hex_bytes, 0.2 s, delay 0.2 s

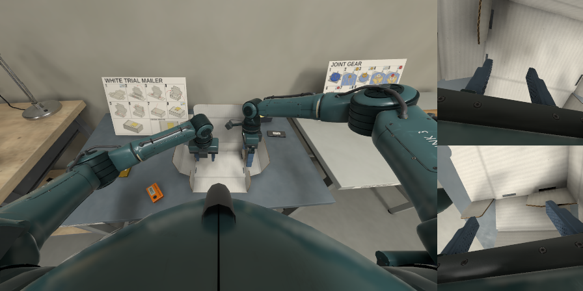R 122 508 376, 0 97 -25, 2 25 97, 109. L -58 525 371, -1 100 9, 100 1 -1, 55. Base. Head 0 50. Camera 601, 0 76 65, 100 0 0

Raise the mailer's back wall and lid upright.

80080080080080080000064A75179D85897D8187F6800800800800800
